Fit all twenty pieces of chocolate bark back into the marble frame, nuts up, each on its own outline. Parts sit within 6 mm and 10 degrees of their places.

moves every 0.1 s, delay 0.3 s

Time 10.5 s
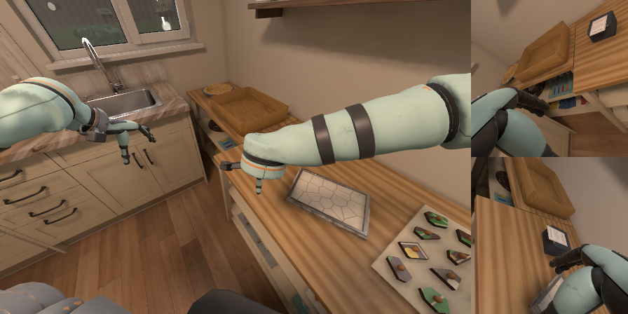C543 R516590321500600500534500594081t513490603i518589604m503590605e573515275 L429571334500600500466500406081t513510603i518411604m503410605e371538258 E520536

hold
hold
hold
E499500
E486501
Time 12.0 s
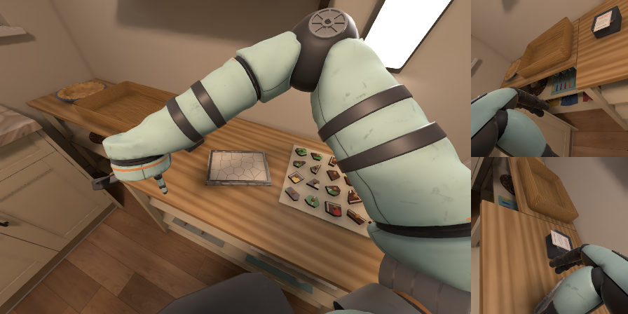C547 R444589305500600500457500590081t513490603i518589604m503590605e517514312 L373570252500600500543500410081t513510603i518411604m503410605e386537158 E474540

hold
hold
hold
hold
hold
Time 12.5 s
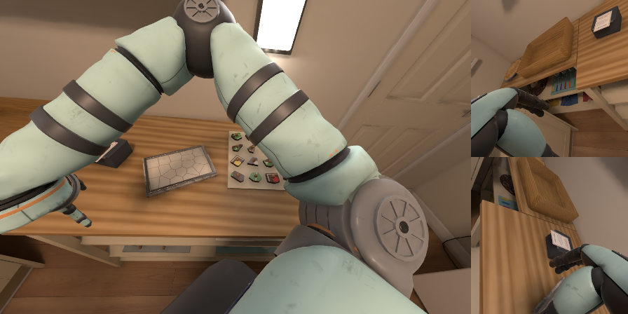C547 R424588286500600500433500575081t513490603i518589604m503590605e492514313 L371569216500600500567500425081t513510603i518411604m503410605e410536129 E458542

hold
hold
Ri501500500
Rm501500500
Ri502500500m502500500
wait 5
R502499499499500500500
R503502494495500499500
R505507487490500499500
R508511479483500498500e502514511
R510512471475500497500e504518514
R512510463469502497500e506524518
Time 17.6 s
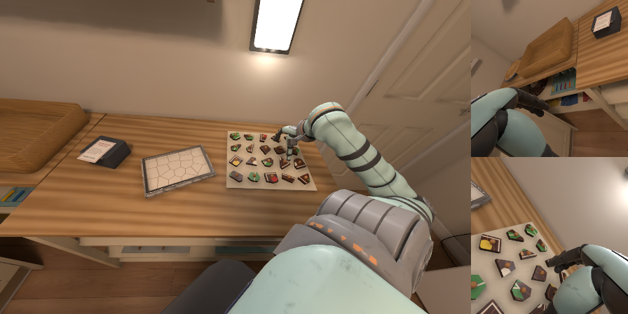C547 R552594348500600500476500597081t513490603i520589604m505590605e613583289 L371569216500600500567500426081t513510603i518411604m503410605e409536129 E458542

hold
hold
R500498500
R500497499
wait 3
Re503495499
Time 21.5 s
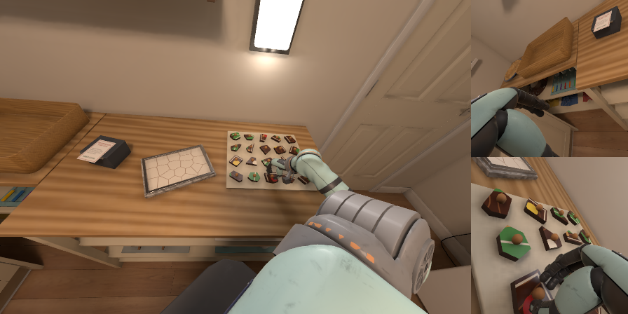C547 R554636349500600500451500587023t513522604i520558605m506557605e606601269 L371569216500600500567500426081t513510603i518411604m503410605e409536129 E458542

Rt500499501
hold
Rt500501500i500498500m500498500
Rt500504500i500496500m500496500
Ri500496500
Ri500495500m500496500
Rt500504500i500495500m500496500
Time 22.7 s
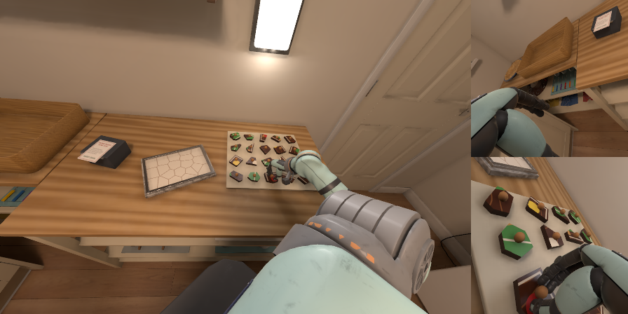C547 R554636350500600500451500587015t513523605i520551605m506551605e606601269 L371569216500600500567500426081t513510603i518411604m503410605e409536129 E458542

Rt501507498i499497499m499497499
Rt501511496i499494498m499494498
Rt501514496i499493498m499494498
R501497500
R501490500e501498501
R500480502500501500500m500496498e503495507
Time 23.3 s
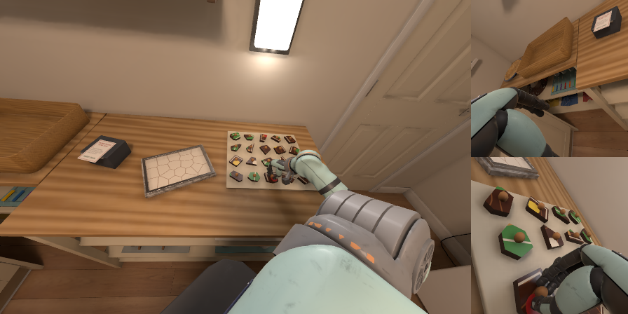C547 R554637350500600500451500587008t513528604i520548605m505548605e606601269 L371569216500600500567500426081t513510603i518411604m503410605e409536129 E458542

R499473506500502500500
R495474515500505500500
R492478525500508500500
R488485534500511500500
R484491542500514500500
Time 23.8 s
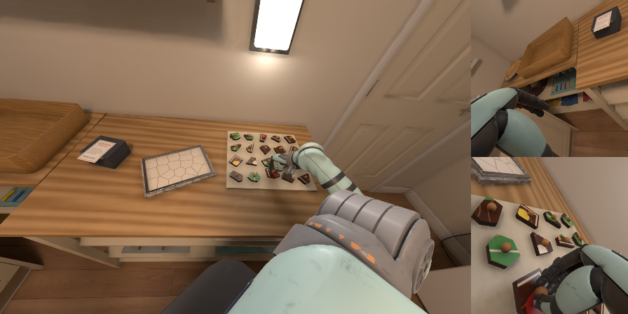C547 R553627353500600500454500589007t513529604i521548605m505548605e607598276 L371569216500600500567500426081t513510603i518411604m503410605e409536129 E458542

R480495546501515500500e473506547
R476497546501516500500e467507546
R472498544501516500500e462505545
R468498542501516500500e457505542
R463497537501516500500
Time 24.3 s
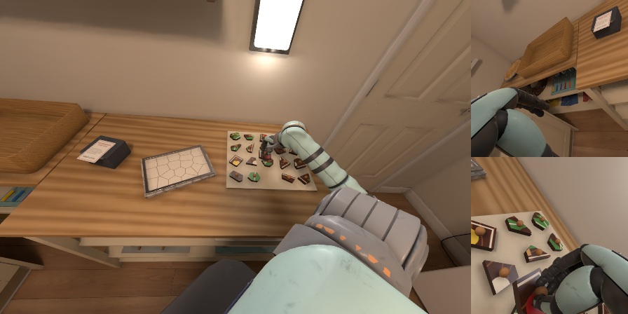C547 R543623375500600499478501598007t513529604i521548605m505548605e596598300 L371569216500600500567500426081t513510603i518411604m503410605e409536129 E458542

R459498532501517500500
R454499525501517500500
R450498517501516500500
R447498508501516500500
R446498500501516500500
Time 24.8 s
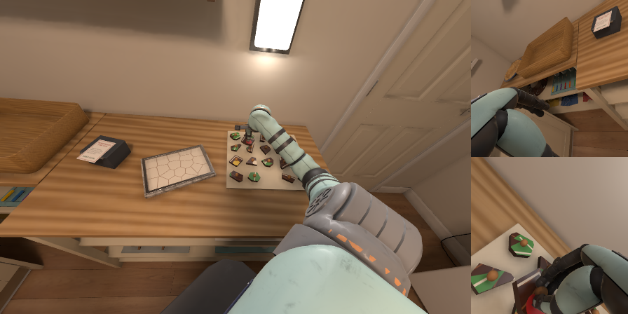C547 R523623395500600499510501599007t513529604i521548605m505548605e570600320 L371569216500600500567500426081t513510603i518411604m503410605e409536128 E458542

R446498492501516500500
R447499486501516500500
R449499481501515500500
R451500478501515500500
R455502477500515500500
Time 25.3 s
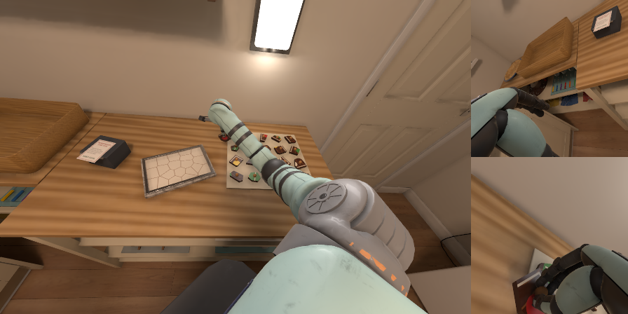C547 R494622395500600499540501591007t513529604i521548605m505548605e537601324 L371569215500600500567500426081t513510603i518411604m503410605e410536128 E458542

R461503477500514500500e457491488
R470506480500511500500e469491490
R479508485500508500500
R488507491500504500500
R495505495500502500500
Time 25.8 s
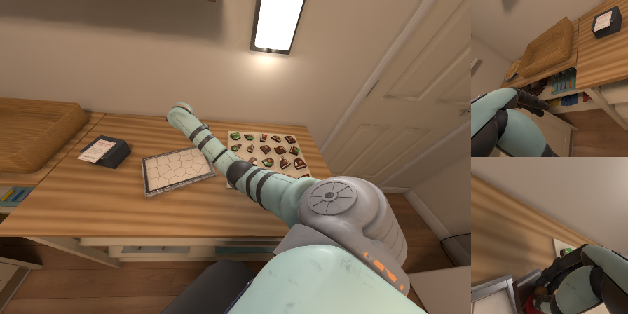C547 R471625383500600500563500578007t513529604i521548605m505548605e513598318 L371570215500600500567500426081t513510603i518411604m503410605e410537128 E458542

R499502498t502510497i498494498
hold
hold
hold
hold
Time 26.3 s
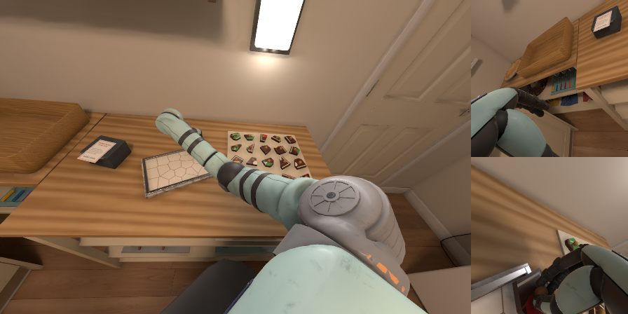C547 R467628381500600500567500575007t513528604i520548605m505548605e508597316 L371570216500600500567500426081t513510603i518411604m503410605e410537128 E458542

R502499500
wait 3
R501502501
R501506502500499500500
R501508501
R501509500500499501500m500497499
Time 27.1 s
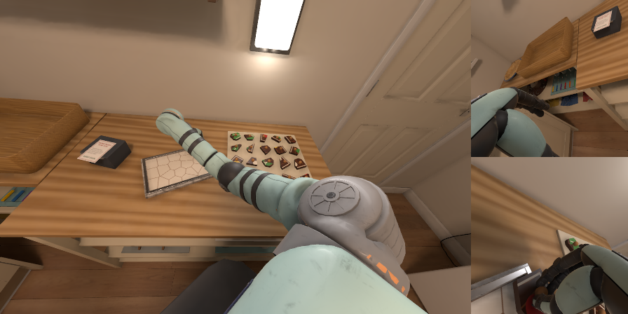C547 R467629381500600500567500575007t513528604i520548605m505548605e509597317 L371570215500600500567500426081t513510603i518411604m503410605e410537128 E458542

R501508500
R501507500
R502505500
R502503500
R502502502
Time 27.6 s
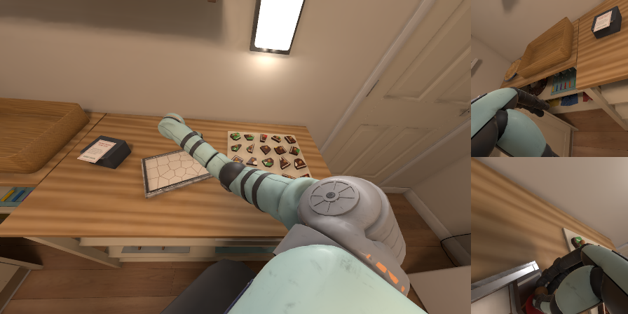C547 R466634382500600500565500576007t513529604i520548605m505548605e510598317 L371570215500600500567500426081t513510603i518411604m503410605e410537128 E458542

R502501503
hold
R502499501
hold
hold
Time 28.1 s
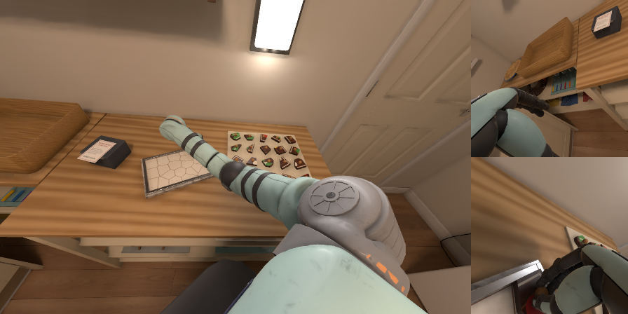C547 R467635382500600500565500576007t513528604i520548605m505548605e510597318 L371570216500600500567500426081t513510603i518411604m503410605e410537129 E458542

Rt500505499i499497499m500499500
Rt500501500i500501500m500501500
Rt500499500
Rt500499500i500502500m500502500
Rt501498500i500503500m500502500
Rt501498500i500503500m500503500
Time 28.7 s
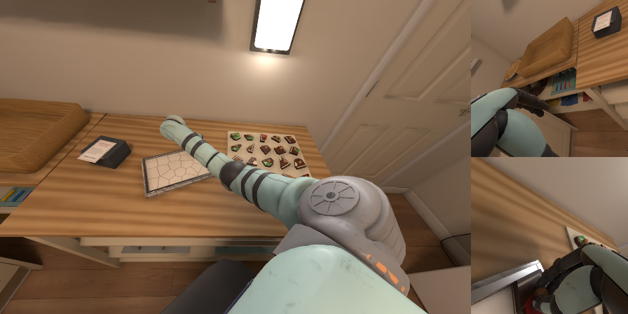C547 R467635383500600500565500576009t512527605i520548605m505549605e510597318 L371570216500600500567500426081t513510603i518411604m503410605e410537129 E458542

Rt501494499i500508500m500507500
Rt500493499
Rt500495500m500505500
Rt500499500
R501496499
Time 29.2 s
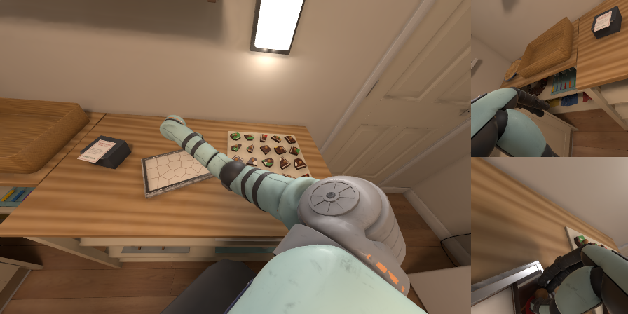C547 R467635383500600500565500576021t513521604i520555605m505555605e510597317 L371570216500600500567500426081t513510603i518411604m503410605e410537128 E458542

R501491499t500502500
R502485501
R504479502500499500500
R509477507500496500500
R516479515500493500500e514496513
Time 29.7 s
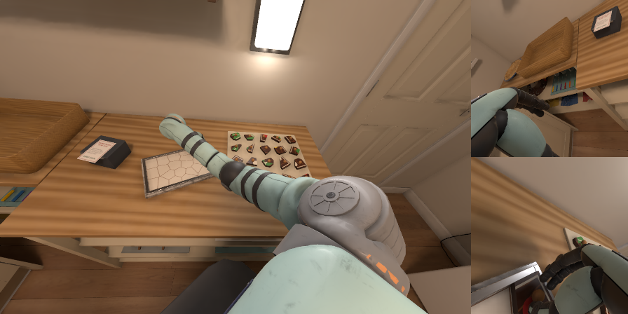C547 R467632383500600500565500576024t513521604i520557605m505557605e510597317 L371570215500600500567500426081t513510603i518411604m503410605e410537128 E458542

R525484523500490500500e525496518
R533490529500487500500e534497519
R539494532500484500500e541497519
R543497532500482500500e546496518
R546498530500482501500e549494515
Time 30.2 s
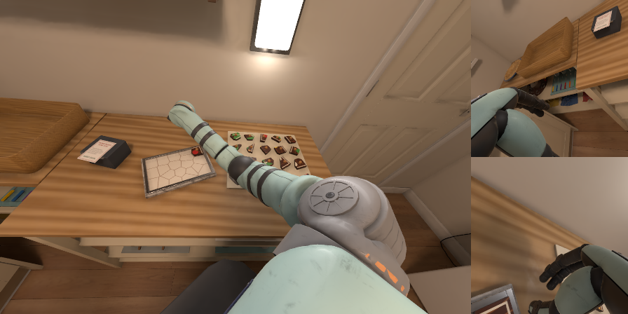C547 R477623393500600500553500585024t513521604i520557605m505557605e520596324 L371570216500600500567500425081t513510603i518411604m503410605e410537128 E458542

R548498527500482501500
R550498523500482501500
R552499519501482500500
R554499513501483500500
R555499506500483501500
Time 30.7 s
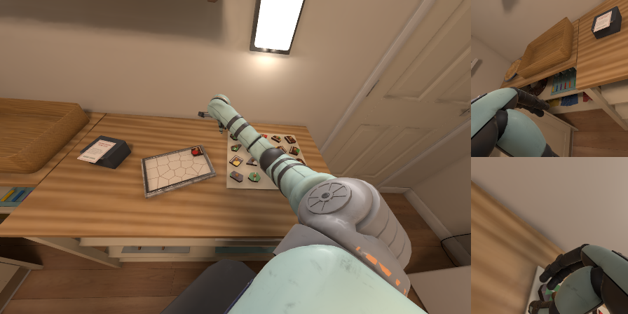C547 R502623408500600499521501598024t513521604i520557605m505557605e547593331 L371569215500600500567500425081t513510603i518411604m503410605e410537128 E458542

R554499498500482501500
R554499490500482500500
R552499483500482500500
R550499477499482500500
R547498471499483500500
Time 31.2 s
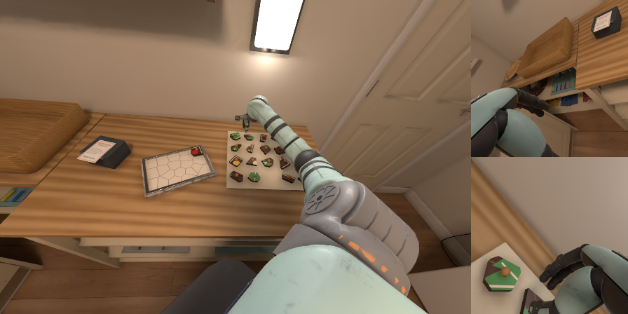C547 R531623410500600500487500599024t513521604i520557605m505557605e575590325 L371569216500600500567500425081t513510603i518411604m503410605e409537128 E458542

R544498467500483500500
R541500463499482500500
R539502460499482500500
R535504459499483500500e526502462
R531506460499484500500e519505464
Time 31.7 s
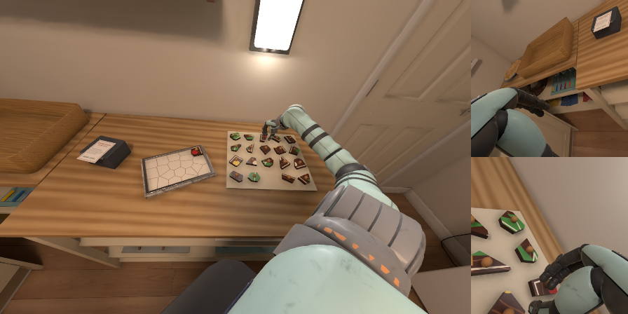C547 R556622394500600501454499589024t513521604i520557605m505557605e599586308 L371569216500600500567500425081t513510603i518411604m503410605e409536128 E458542

R525509465499486500500
R519512472498489500500
R513514480498493500500
R507512488499496500500
R503508494
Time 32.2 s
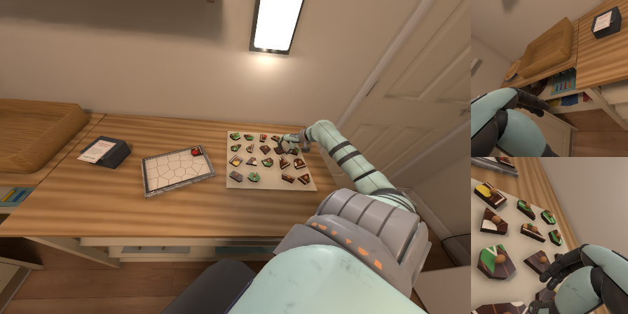C547 R571627375500600501431499573024t513521604i520557605m505557605e609587290 L371569216500600500567500426081t513510603i518411604m503410605e409536129 E458542

hold
hold
hold
hold
hold
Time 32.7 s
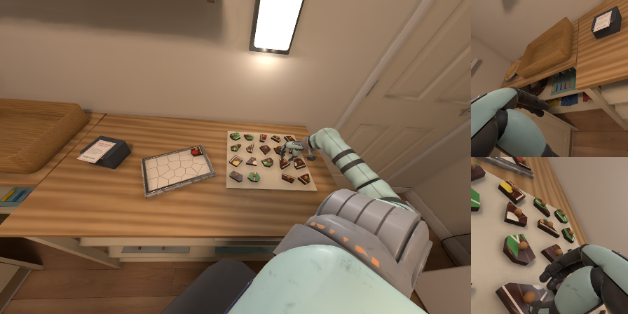C547 R573631372500600500429500570024t513521604i520557605m505557605e610589287 L371569216500600500567500426081t513510603i518411604m503410605e409536129 E458542

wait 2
R500504499
R499510499
R500511499
R501509500
R500507500
R500504499
R500501499
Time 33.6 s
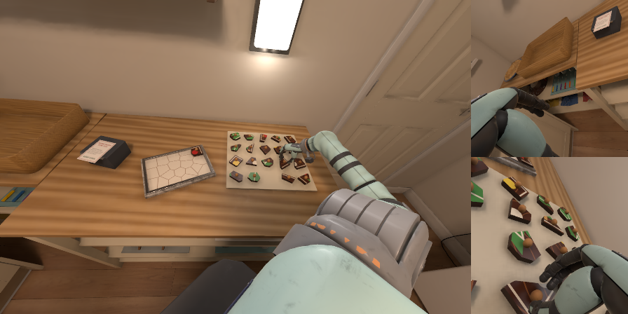C547 R573635372500600500429500570024t513521604i520557605m505557605e608592287 L371569216500600500567500426081t513510603i518411604m503410605e409536129 E458542

hold
hold
hold
Rt500504500i500495500m500495500
hold
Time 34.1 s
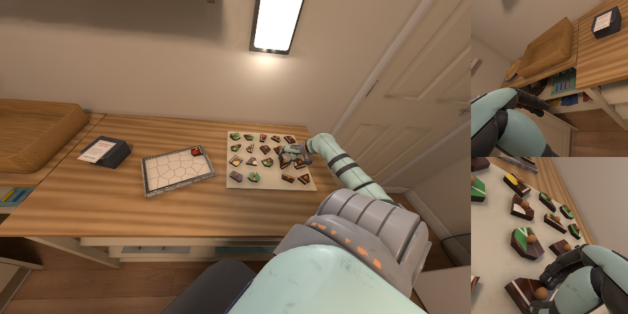C547 R573637372500600500429500570024t512521604i520557605m505557605e608592287 L371570216500600500567500426081t513510603i518411604m503410605e409536129 E458542

hold
Rt500505500i500495500m500495500
Ri500495500m500495500
Rt500504500i500495500m500495500
Rt500506500m501500500
R501501499i500500499
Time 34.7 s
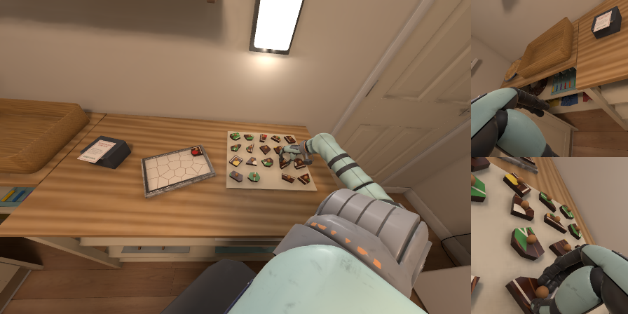C547 R573637372500600500429500570014t512524605i520551606m505551606e608592287 L371570216500600500567500426081t513510603i518411604m503410605e409536129 E458542

Rt501503499i500498499m500498499
Rt501506497i499496498m499495498
Rt501510496i499493498m499493497
hold
R501497499
R501492499
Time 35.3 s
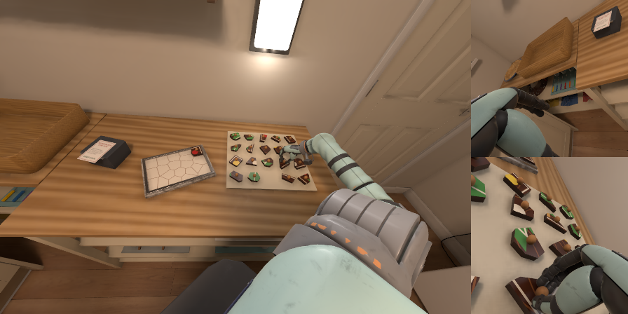C547 R573637372500600500429500570008t513528604i520549605m505550605e608592287 L371570216500600500567500426081t513510603i518411604m503410605e409536129 E458542

R499484500
R497476500
R491474501
R482476503500501500500e501491511
R471481505500502500500e496496515
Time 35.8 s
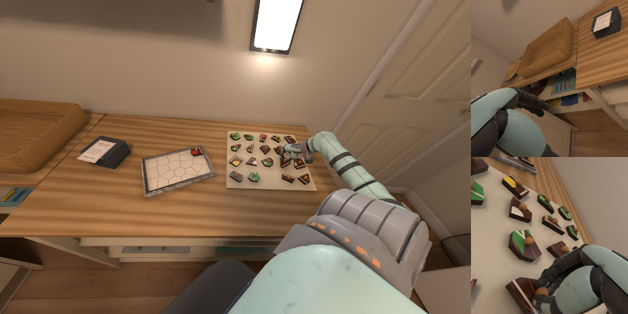C547 R572632372500600500429500570007t512528604i520547605m505549605e610589287 L371569216500600500567500426081t513510603i518411604m503410605e409536129 E458542

R462488506500502500500
R456493506500502500500
R453496504500502500500
R451497501500502501500
R451498498500503501500e482507521
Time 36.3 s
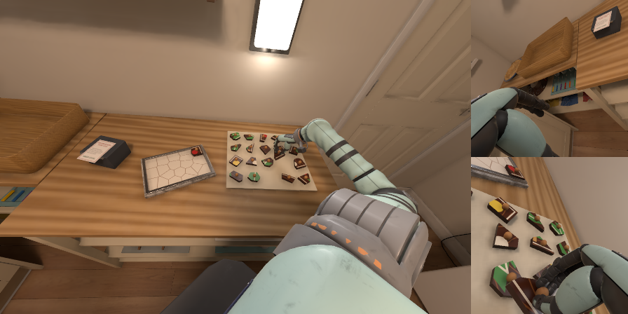C547 R557623375500600500431500572007t512529604i520547605m505549605e607586296 L371569216500600500567500426081t513510603i518411604m503410605e409536129 E458542

R451498496
R451498494501502501500
R452498491501503501500
R452498489500503501500e473511519
R453498486500502500500e470513517
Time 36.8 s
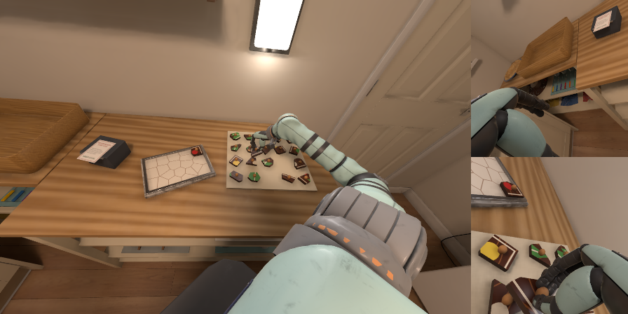C547 R530623375500600500434501575007t512529604i520547605m505549605e597588309 L371569216500600500567500426081t513510603i518411604m503410605e409536129 E458542

R453498484500502500500e469513516
R454498482500502501500e468513514
R455499480500502501500e467514511
R458500478500502501500e466515508
R462502478500502500500
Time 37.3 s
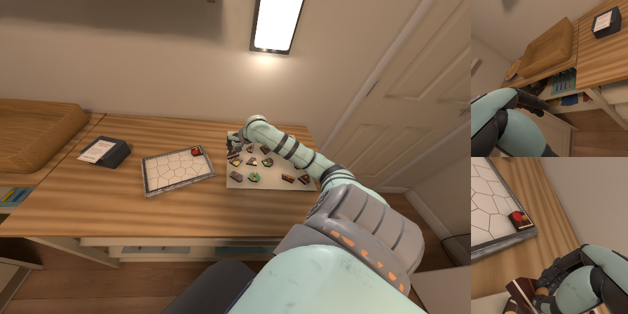C547 R504623368501600500438501579007t512529604i520547605m505549605e581595318 L371569216500600500567500426081t513510603i518411604m503410605e409536129 E458542

R468504480500502500500
R476506484
R485507488500501501500
R492507493
R497504497
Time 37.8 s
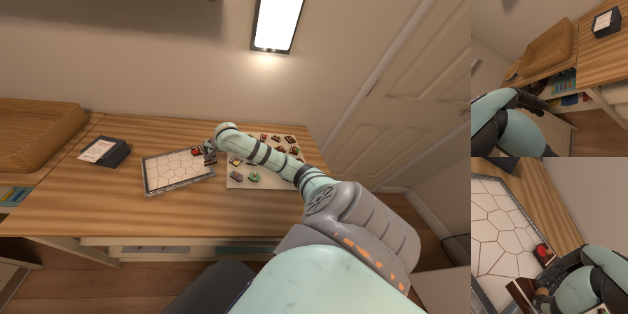C547 R483625357501600500441500581007t512529604i520547605m505549605e565602321 L371569216500600500567500426081t513510603i518411604m503410605e410536128 E458542

R500501499
hold
hold
hold
hold
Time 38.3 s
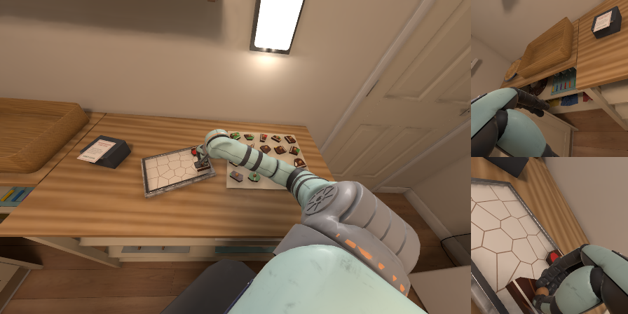C547 R479628354500600500442500582007t512529604i520547605m505549605e563603320 L371569216500600500567500426081t513510603i518411604m503410605e409536128 E458542

hold
hold
R502498500
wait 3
R500503500500499500500
R499507501500497500500
R499509501t500509498m500496499
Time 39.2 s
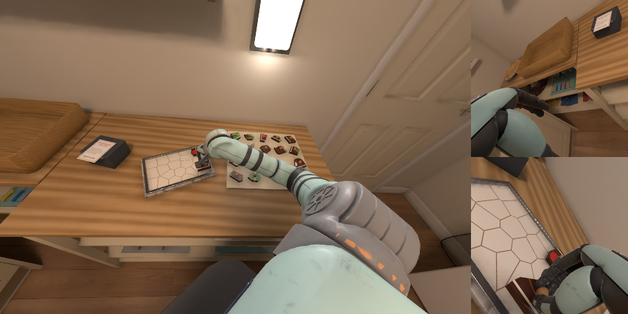C547 R479627354500600500442500582007t512529604i520547605m505549605e563603320 L371569216500600500567500426081t513510603i518411604m503410605e409536128 E458542

R500509500
R501508499
R502507499
R502505500
R502504499
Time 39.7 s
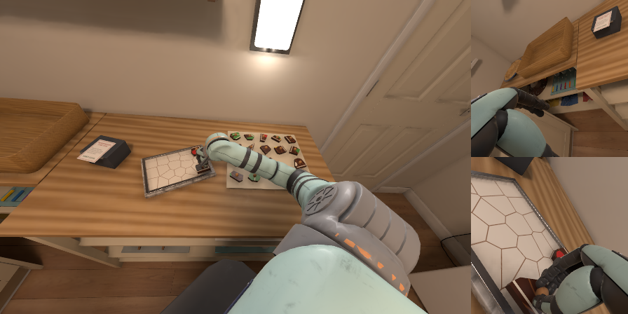C547 R479633355500600500440500580007t512529604i520547605m505549606e564605318 L371569216500600500567500426081t513510603i518411604m503410605e409536128 E458542

R503502499
R504501499
hold
R502499499
hold
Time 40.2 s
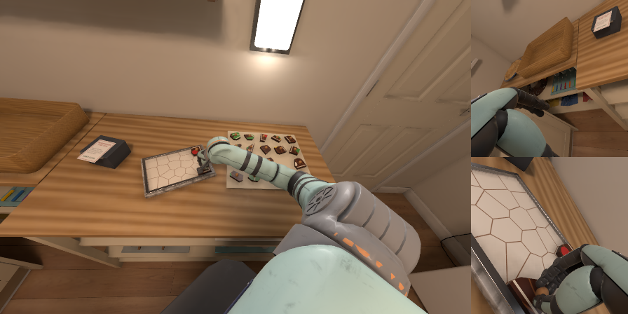C547 R480635355500600500440500580007t512529604i520547605m505549605e565605317 L371569216500600500567500426081t513510603i518411604m503410605e409536128 E458542

hold
Rt500504499i499497499m500497499
Rt500499500i500499500m500499500
Ri500501500m500501500
Rt500498500i500502500m500502500
Rt500498500i500502500m500503500
Rt500497500i500503500m500503500
Rt500493500i500508500m500508500
Ri500509500m500508500
Ri499507500m500508500
Rt501497500i500502500
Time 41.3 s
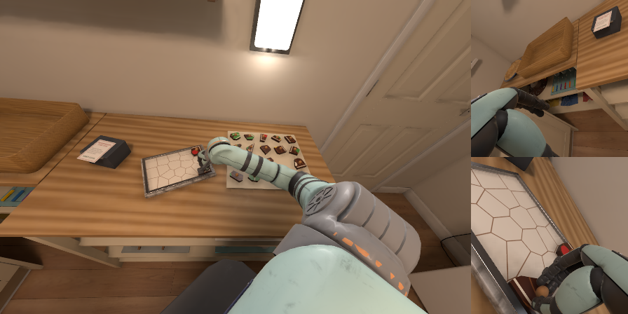C547 R480635354500600500440500580015t512525604i521552605m505554605e565605317 L371569216500600500567500426081t513510603i518411604m503410605e409536129 E458542

R501496500t501499500m501503500
R501491500i500499500m501501500
R502485500t500501500m500498500
R504479500500501500500m500497500
R510477501500503500500m500497500
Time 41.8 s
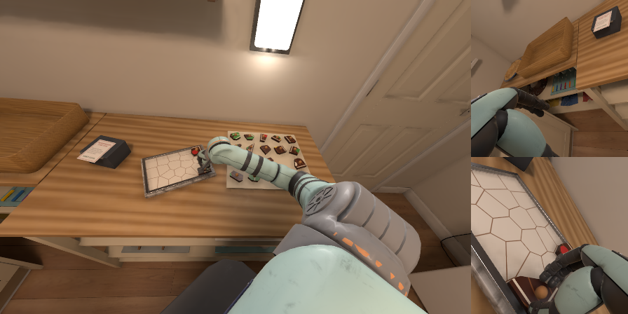C547 R480634354500600500440500580027t513520604i520558605m506561605e565605318 L371569216500600500567500426081t513510603i518411604m503410605e409536129 E458542

R521479503500505500500m500498500
R532484504500508500500
R541489506500511500500
R547494507500512500500
R550498507500513499500
